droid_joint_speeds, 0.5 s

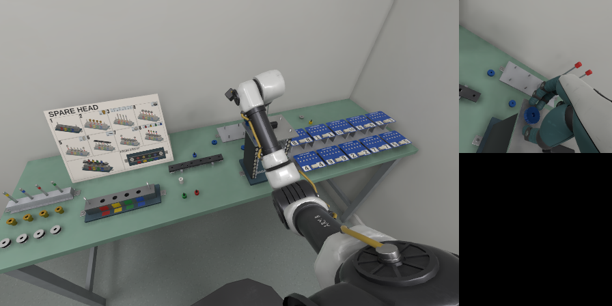R joints 38 21 89 10 -91 14, 580 -398 244, 0 0 -100, 95 -31 0, 33, tips 15 22 124, 24 71 125, 6 71 125, -10 40 65, -21 39 58. Torso joints 413. Base. Head -28 45. Camera 67 -42 713, 62 -33 -71, -47 -88 0

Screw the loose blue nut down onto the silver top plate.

[0.34, 0.27, -0.57, 1.23, -0.18, -1.75, 0.65, 0.000, 0.000, 0.000, 0.000, 0.000, 0.000, 0.000, 0.000, 0.000, 0.000, 0.000, 0.004, 0.000, 0.000, 0.000, 0.000, 0.000, 0.000, 0.000, 0.00, 0.00]
